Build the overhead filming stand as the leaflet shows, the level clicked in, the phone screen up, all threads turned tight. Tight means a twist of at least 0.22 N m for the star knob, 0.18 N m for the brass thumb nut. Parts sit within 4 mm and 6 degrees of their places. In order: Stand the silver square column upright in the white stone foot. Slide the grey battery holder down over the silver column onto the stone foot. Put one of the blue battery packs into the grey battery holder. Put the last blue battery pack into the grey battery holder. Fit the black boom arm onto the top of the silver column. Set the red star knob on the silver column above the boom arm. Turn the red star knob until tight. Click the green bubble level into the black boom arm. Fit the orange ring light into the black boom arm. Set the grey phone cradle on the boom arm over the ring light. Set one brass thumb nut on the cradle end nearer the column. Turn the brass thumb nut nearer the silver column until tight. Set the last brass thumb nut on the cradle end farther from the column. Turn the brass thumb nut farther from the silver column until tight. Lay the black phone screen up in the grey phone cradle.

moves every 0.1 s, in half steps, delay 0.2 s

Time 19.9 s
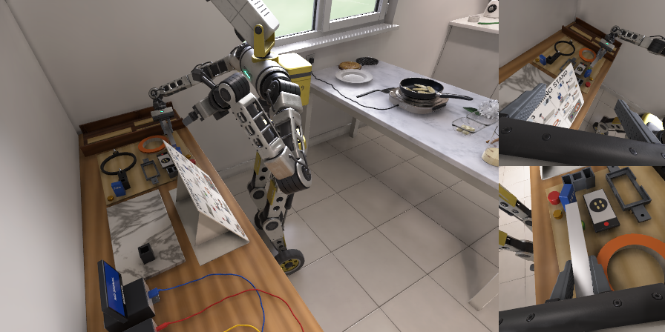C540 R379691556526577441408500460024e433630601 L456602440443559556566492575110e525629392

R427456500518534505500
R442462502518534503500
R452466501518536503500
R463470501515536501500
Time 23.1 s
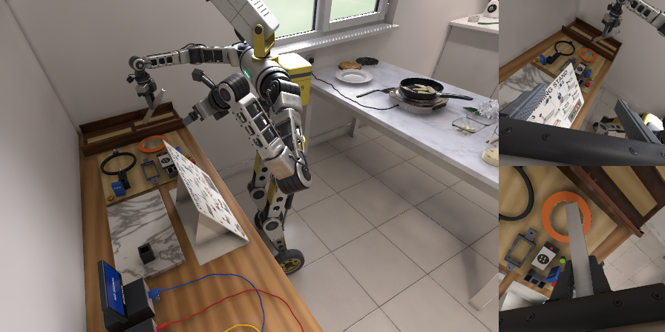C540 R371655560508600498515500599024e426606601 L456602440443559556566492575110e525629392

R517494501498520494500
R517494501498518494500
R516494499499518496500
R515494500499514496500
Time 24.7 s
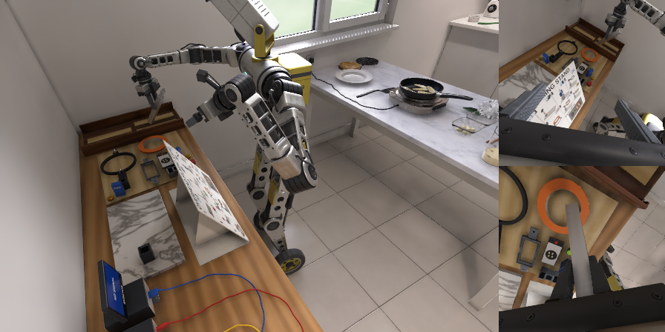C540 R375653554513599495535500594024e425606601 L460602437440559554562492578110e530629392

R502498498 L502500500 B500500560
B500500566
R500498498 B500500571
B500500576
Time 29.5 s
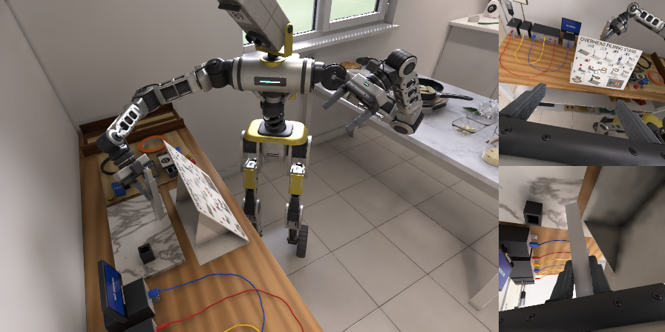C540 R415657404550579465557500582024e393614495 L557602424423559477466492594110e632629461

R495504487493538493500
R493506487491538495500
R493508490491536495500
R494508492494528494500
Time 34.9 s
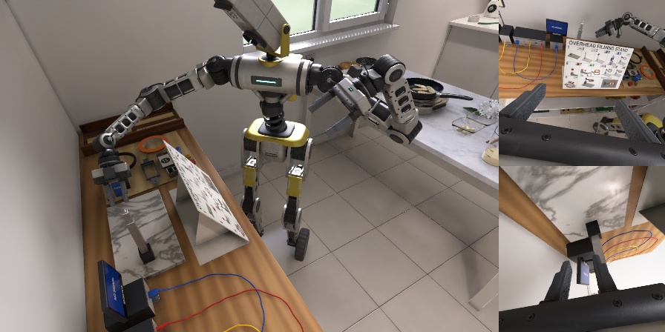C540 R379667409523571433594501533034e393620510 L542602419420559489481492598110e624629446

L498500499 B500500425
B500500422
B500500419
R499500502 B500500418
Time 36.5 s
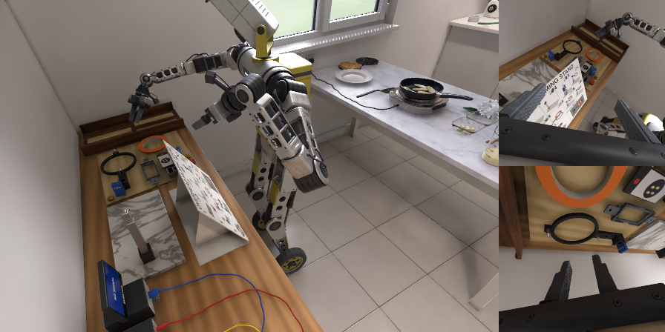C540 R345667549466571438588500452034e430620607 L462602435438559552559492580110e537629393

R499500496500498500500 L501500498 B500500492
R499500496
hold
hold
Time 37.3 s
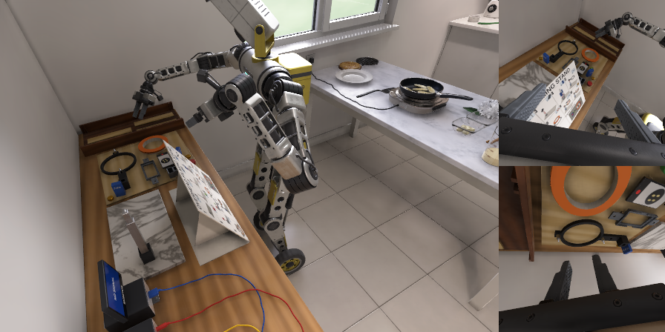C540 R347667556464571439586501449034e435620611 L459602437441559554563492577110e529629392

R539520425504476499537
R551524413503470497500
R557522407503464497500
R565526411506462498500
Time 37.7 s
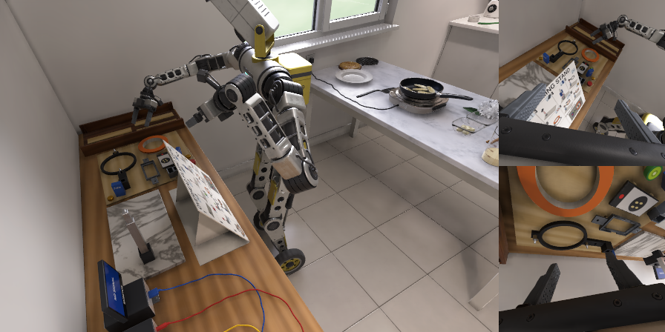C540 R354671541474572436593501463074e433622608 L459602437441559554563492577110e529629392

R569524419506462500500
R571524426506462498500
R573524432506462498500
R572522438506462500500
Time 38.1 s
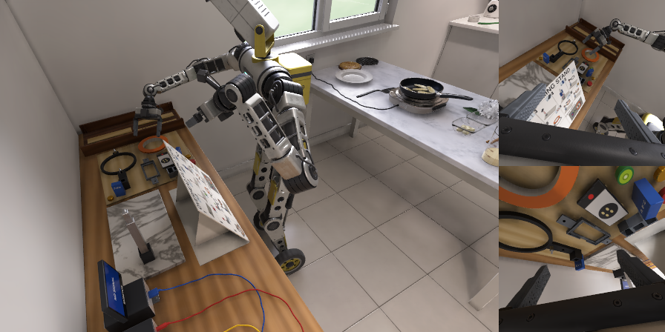C540 R368676523493575434599501490107e430625601 L459602437441559554563492577110e529629392

R574520446508462500500
R576520452508462500500
R575522454507460502500
R573532457507462502500
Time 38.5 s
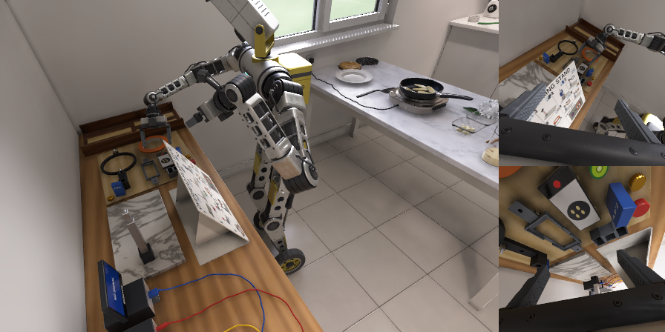C540 R383680510511578439598500518107e428628595 L459602437441559554563492577110e529629392

R568542462507466502500
R549546474504476501500
R525540487502486499500
R509524495
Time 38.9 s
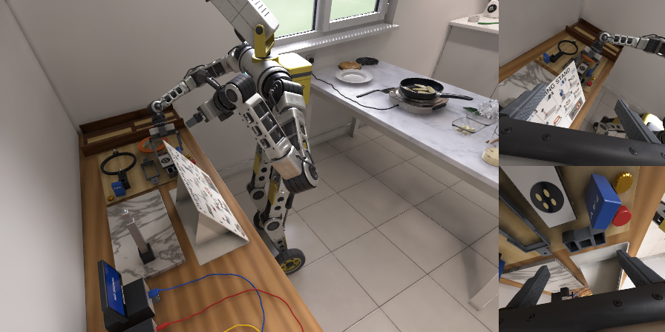C540 R398688502525582448590500543107e427630589 L459602437441559554563492577110e529629392

hold
R500502500
hold
R500502500
R501512496500498500500
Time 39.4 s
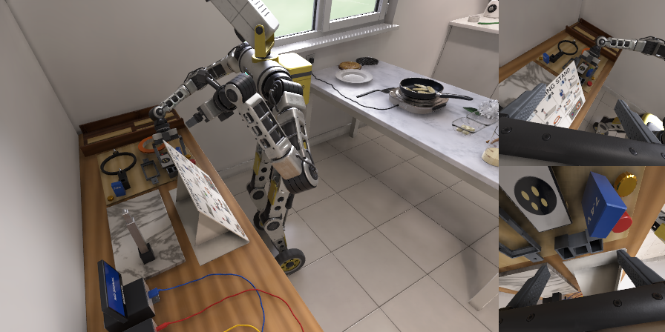C540 R400692501527582449588500547107e427633586 L459602437441559554563492577110e529629392

R504524491
R506538486500496500500
R506544486501494502500
R506540490
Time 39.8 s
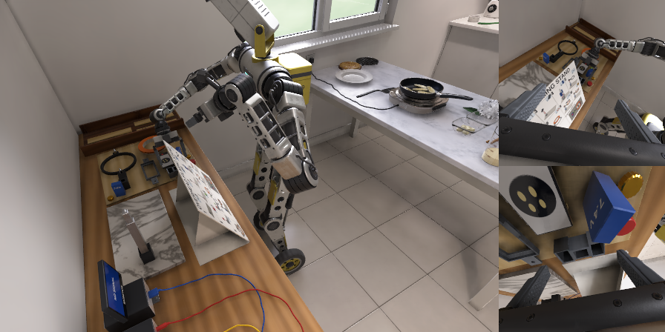C540 R401696499528582449588500548107e427634584 L459602437441559554563492577110e529629392

R501528498
R500514500
hold
hold
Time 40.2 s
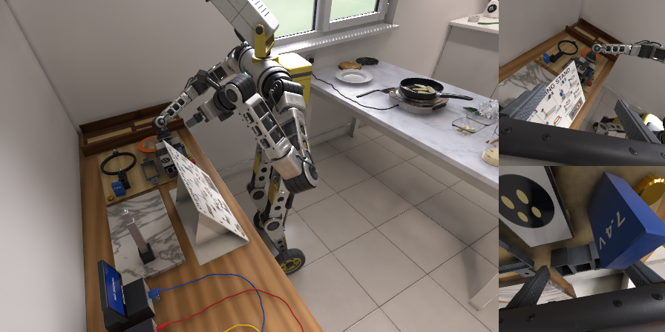C540 R402703498528582450587500550107e428637580 L459602437441559554563492577110e529629392

R500500500500500500460
R500500500500500500460
R500500500500500500460
R500500500500500500490
R500496500500500500490
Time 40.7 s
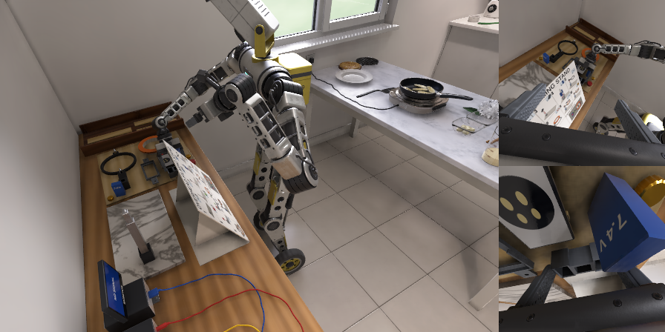C540 R402703498528582450587500550088e428638580 L459602437441559554563492577110e529629392

R500484500500500500490
R497468503500502500500
R487440514500508500500
R474414526499516498500
R465402539499522498500
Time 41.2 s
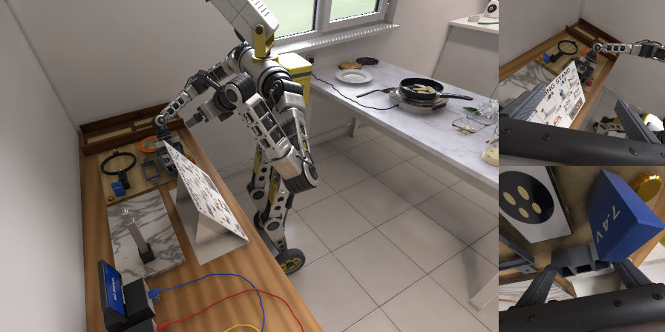C540 R401700498528582450587500549088e428636581 L459602437441559554563492577110e529629392

R461402546500526500500
R456404550500530500500
R454408552500532500500
R453412557499534498500
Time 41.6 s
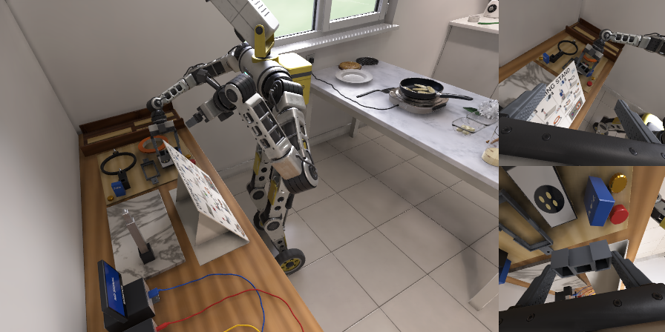C540 R396684504522582447592500538088e427628592 L459602437441559554563492577110e529629392

R453414561500534500500
R452416565500536500500
R452422567500538500500
R452430567500538500500
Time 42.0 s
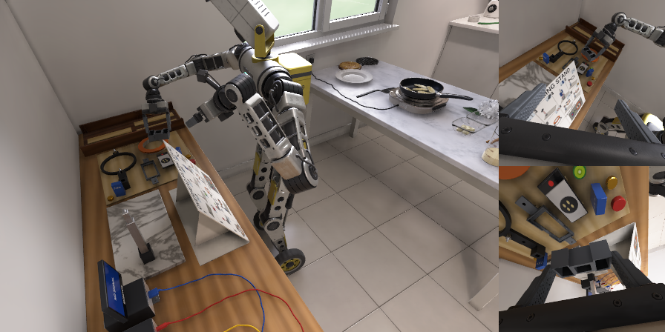C540 R385662517506582443599500511088e429619603 L459602437441559554563492577110e529629392

R454436567500538500500
R454442565500540500500
R456450564500540500500
R459456561500538500500
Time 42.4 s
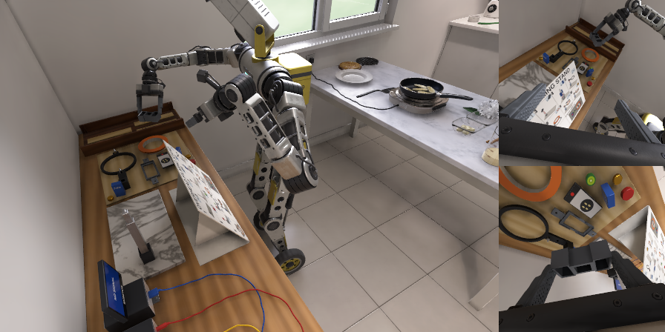C540 R375646532490582444599500483088e433611611 L459602437441559554563492577110e529629392

R464462556500534500500
R471472545500528500500
R478480533500522500500
R487490520
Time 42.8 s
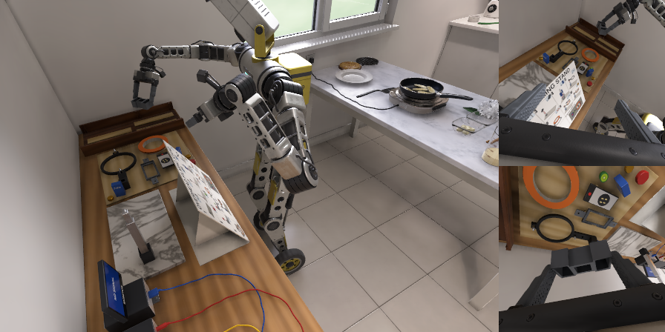C540 R366636545475582448590500456088e436607616 L459602437441559554563492577110e529629392

hold
R500500500501500502500
hold
R502500499500500500500
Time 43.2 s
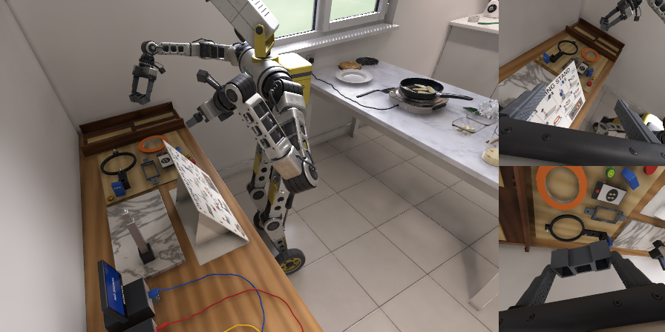C540 R363634550470582451585500448088e437606617 L459602437441559554563492577110e529629392

hold
B500500505
B500500513
R499500498 B500500523
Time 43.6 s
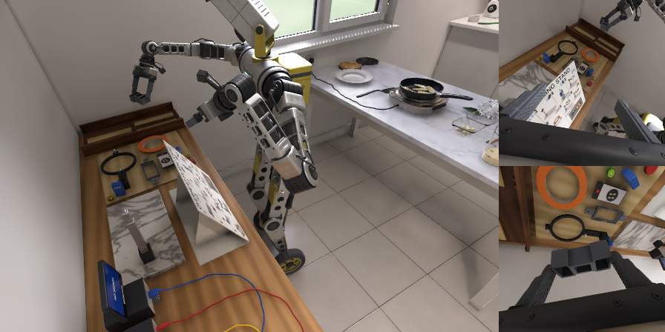C540 R363634550470582451585500448088e437606617 L459602437441559554563492577110e529629392

R499500496 B500500532
B500500541
L502500500 B500500550
B500500557
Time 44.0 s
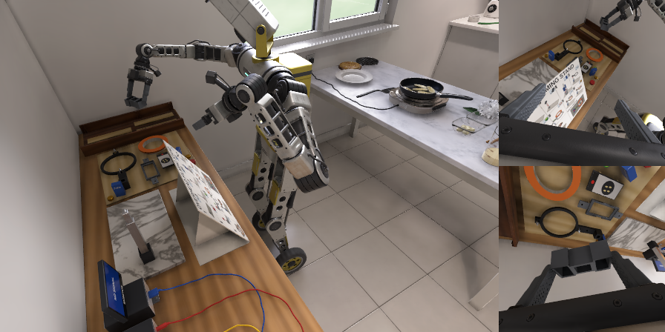C540 R361634537474582449589500454088e431606612 L465602433437559550557492582110e537629393

B500500564
R500500498 B500500569
L502500498 B500500574
B500500578
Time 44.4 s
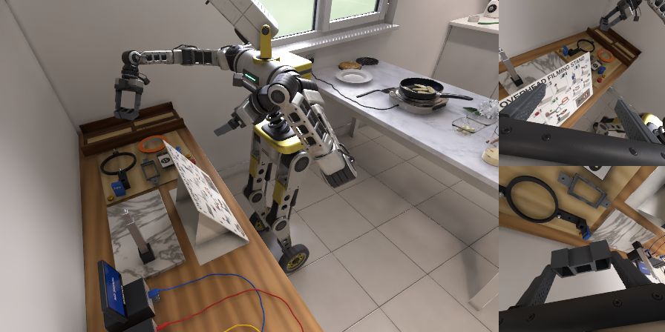C540 R360634509483582445596500471088e416606596 L481602425429559538542492591110e557629397

B500500581
B500500582
B500500583
B500500582
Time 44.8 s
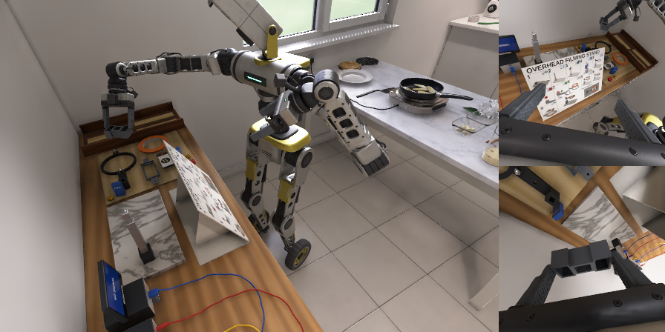C540 R366634472496582443600500494088e401606570 L504602418422559520519492598110e583629409

B500500581
B500500578
B500500574
B500500568
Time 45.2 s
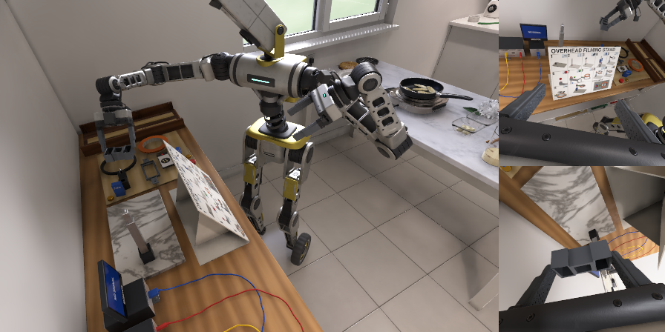C540 R382634436510582444598500518088e392606539 L528602417419559501495492600110e608629428

B500500562
B500500555
L497500500 B500500548
B500500540
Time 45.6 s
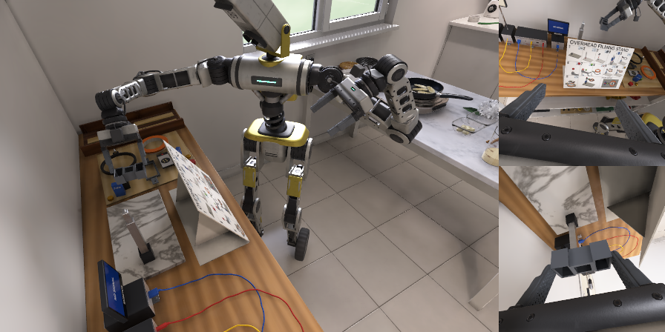C540 R400634411521582447593500537088e390606513 L548602420421559485476492597110e624629448

R499498502 B500500531
B500500521
R497500503 B500500512
R497500503 L499500499
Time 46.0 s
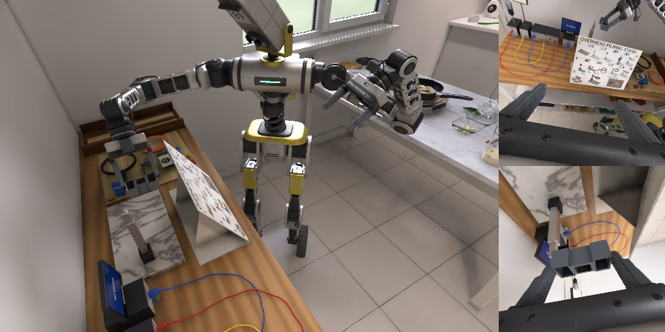C540 R412634399526582449589500546088e391606497 L557602424423559477466492594110e632629461

hold
hold
hold
R491500492
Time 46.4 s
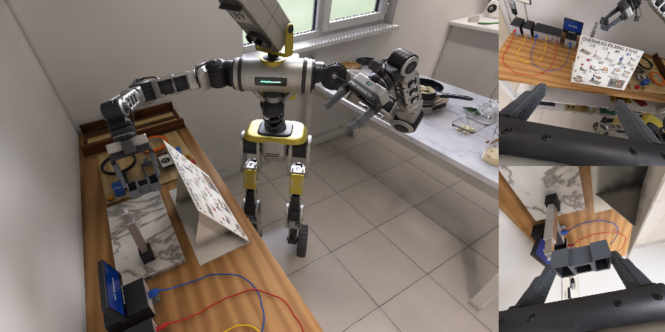C540 R414634397528582450588500548088e392606495 L559602424423559475464492593110e633629463

R483502480
R472504466
R463504458500502500500
R459504453
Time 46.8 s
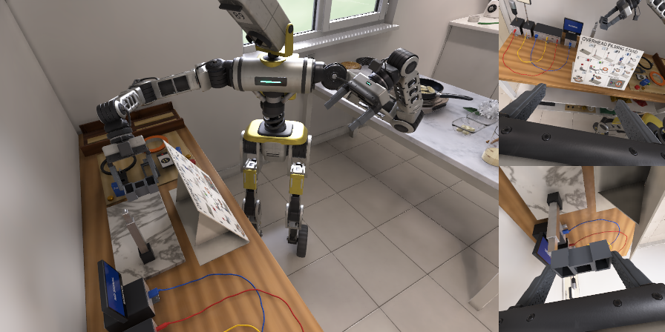C540 R411634395528582450588500548088e392606493 L559602424423559475464492593110e633629463

R460506455
R467512462
R474518472499502501500
R487528484
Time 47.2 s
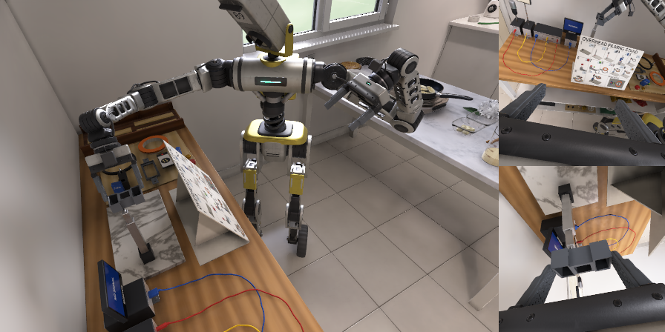C540 R403635385528582450588499548088e396606484 L559602424423559475464492593110e633629463

R496540496
R500550500
R500556500
R500546500
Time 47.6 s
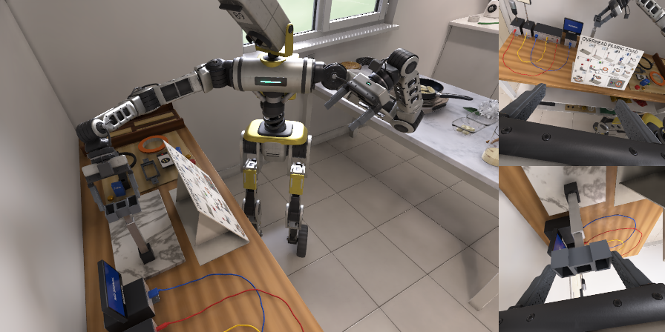C540 R401642382527582449588500547088e398608480 L559602424423559475464492593110e633629463

R500534500
R501532501
R500542500
R500560500
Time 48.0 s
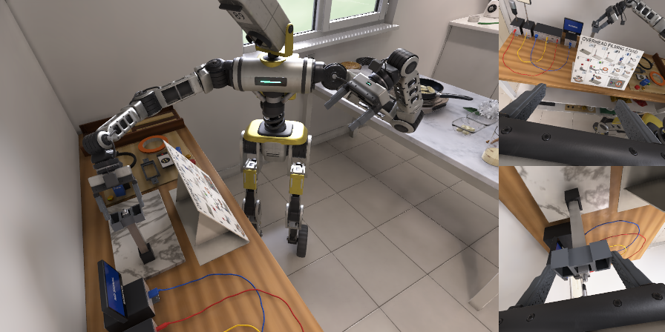C540 R401651382527582449588500547088e398612481 L559602424423559475464492593110e633629463

R500576500
R500586500
R499588501
R500590500
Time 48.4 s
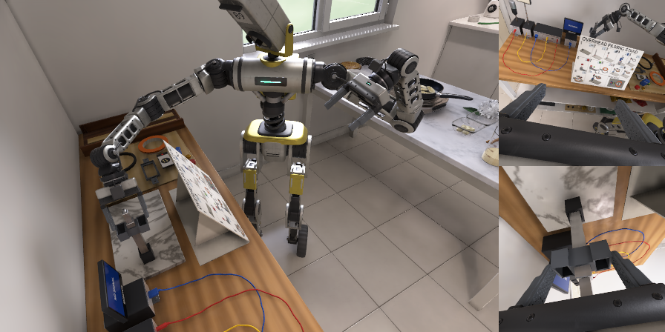C540 R401665382527582449588500547088e399617481 L559602424423559475464492593110e633629463

R500588500
R501570501
R500548503
R499524501
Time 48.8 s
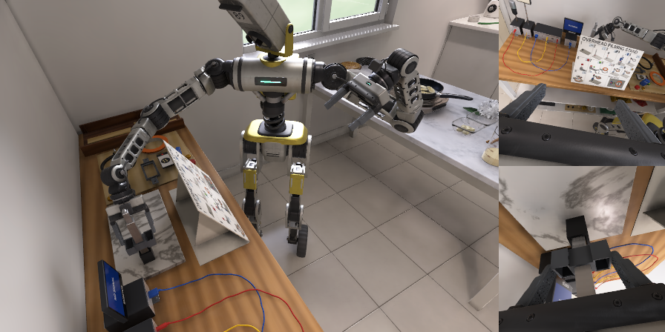C540 R401684382527582449588500547088e403624479 L559602424423559475464492593110e633629463

R500510500
hold
hold
R500502500500500500510
R499498501
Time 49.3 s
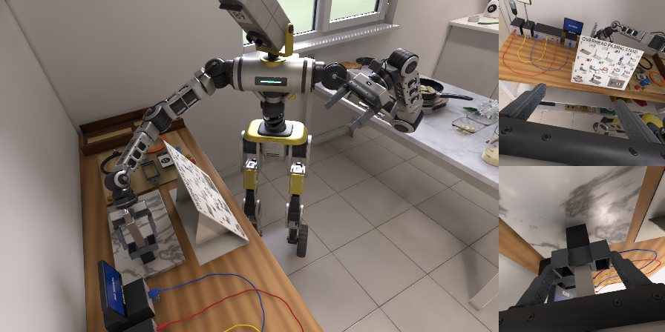C540 R401688382527582449588500547088e405627478 L559602425423559475464492593110e633629463

R496488504
R493472510
R490452521
R483438534503498500500
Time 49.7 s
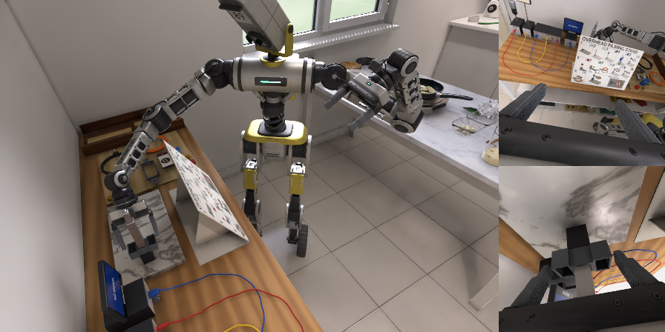C540 R400688383527582449588500547098e404627479 L559602424423559475464492593110e633629463

R476444550510492504500
R475462562516484510460
R476490564521478513460
R479510558524476515460
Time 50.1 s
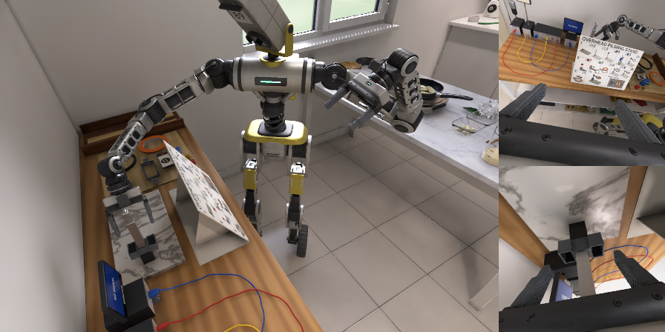C540 R397677390527583452587500549098e398621486 L559602424423559475464492593110e633629463

R480522554524476518480
R479524552524474518500
R478524548523474520500
R475520543521474521500
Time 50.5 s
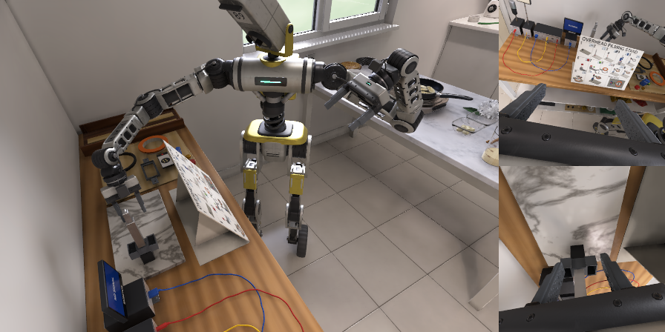C540 R393676401524592468579500561058e396618488 L559602424423559475464492593110e633629463

R473516538518476521500
R470512538518476521500
R468510535517474523500
R466508531514474523500
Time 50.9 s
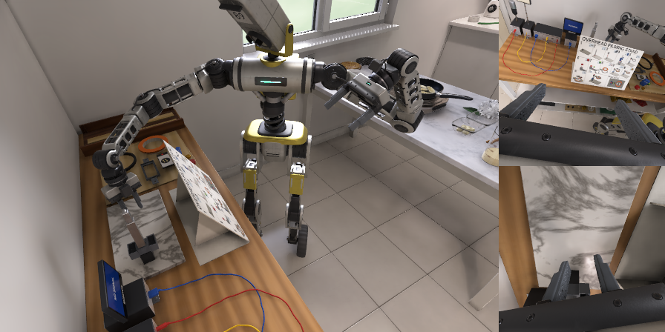C540 R387681412513599489565500576038e396617488 L559602424423559475464492593110e633629463

R465506530514474523500
R463504528513474524500
R463502526511472525500
R462500524511472525500
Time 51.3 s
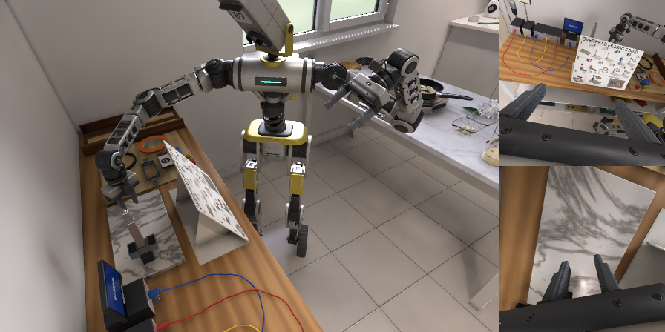C540 R380683419497600501549500587038e396615488 L559602424423559475464492593110e633629463

R462498524510474524500
R462498524509474525500
R462498527506472525500
R462496533506472525500
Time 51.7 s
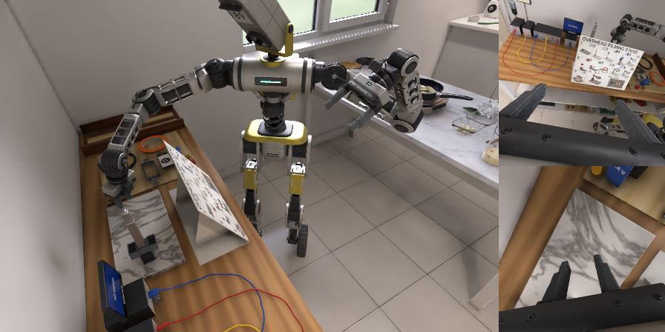C540 R372683424478597507530500595038e394614490 L559602424423559475464492593110e633629463

R465496538503472525500
R468496544501472524500
R469496554500472525500
R471494561500472525500
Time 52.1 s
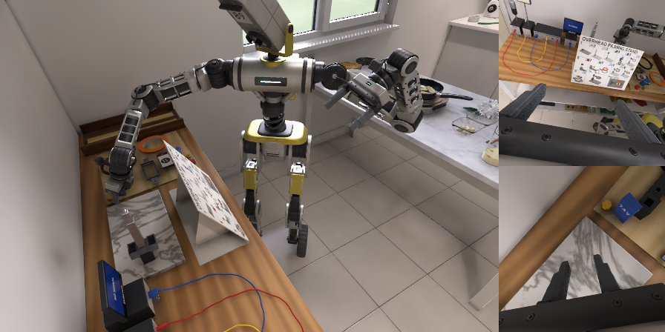C540 R364682431459591504510500600038e392612498 L559602424423559475464492593110e633629463

R473494575499470524500
R478494588496470521500
R483504596496470518500
R486516591496472518500
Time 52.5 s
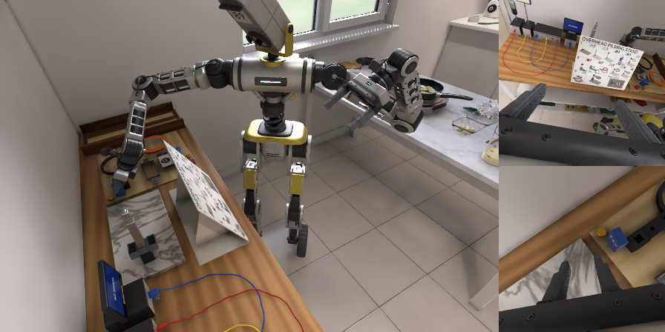C540 R358681444443582493488500599038e389608514 L559602424423559475464492593110e633629463

R492528562499482513500
R496532533500490506500
R497522511499496501500
hold
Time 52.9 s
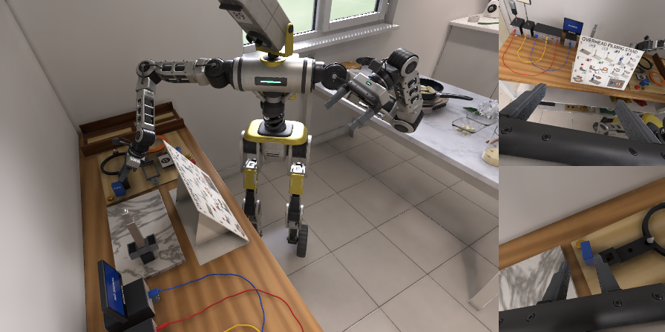C540 R355684462436574480470500595038e390600531 L559602425423559475464492593110e633629463

R500500500
hold
R499502499
R494510497
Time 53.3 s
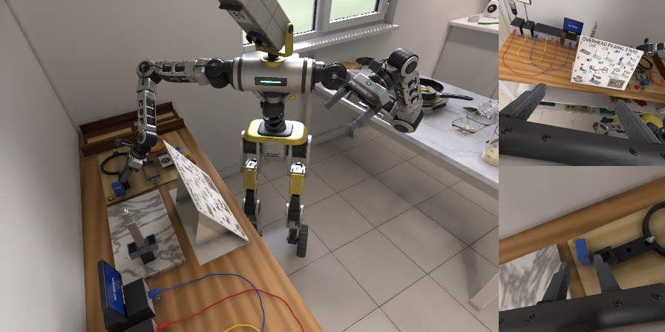C540 R355687464435573478468500595038e390600531 L559602424423559475464492593110e633629463

R489522497
R483536497
R483542497
R487536499
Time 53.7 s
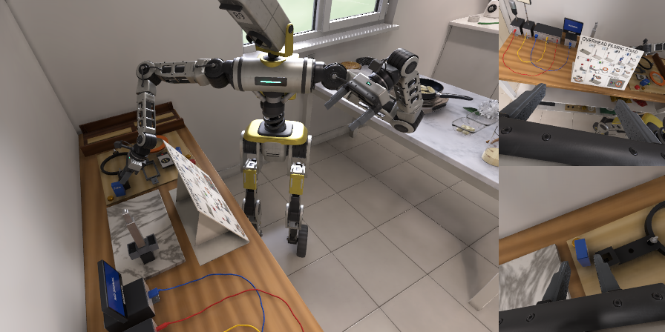C540 R353690463435573478468500595038e390601530 L559602424423559475464492593110e633629463

R496526499
R499514501
hold
hold
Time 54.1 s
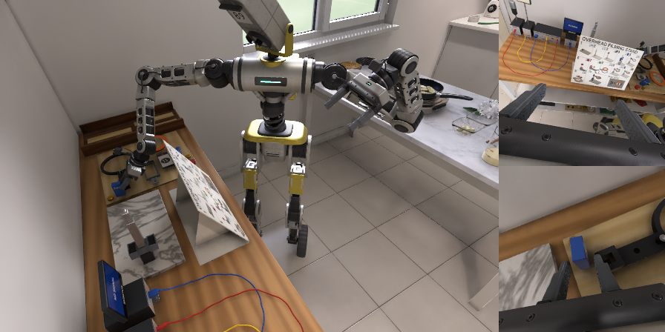C540 R351697463436573478468500595038e389605526 L559602424423559475464492593110e633629463

R501500499500500500462
hold
hold
hold
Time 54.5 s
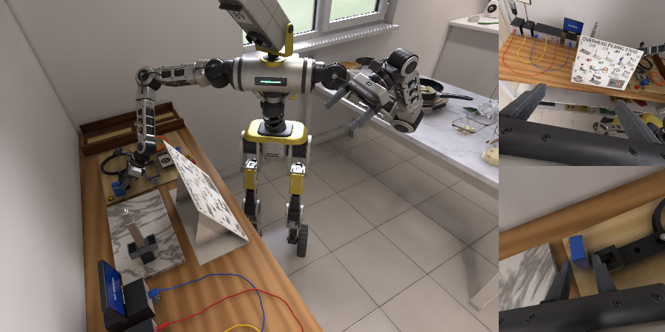C540 R351697463435573478468500595020e389605525 L559602424423559475464492593110e633629463

R500496500
R500484500
R497470494500498500500
R487462462500490500500
R476460425500480500500
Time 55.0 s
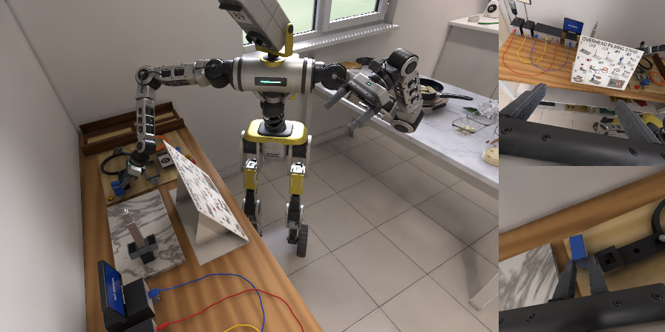C540 R351695463436573478468500595019e389605526 L559602424423559475464492593110e633629463

R469470398500472500500
R466480390499468501500
R470482386499464501500e498522439
R477482387499462501500e501516436
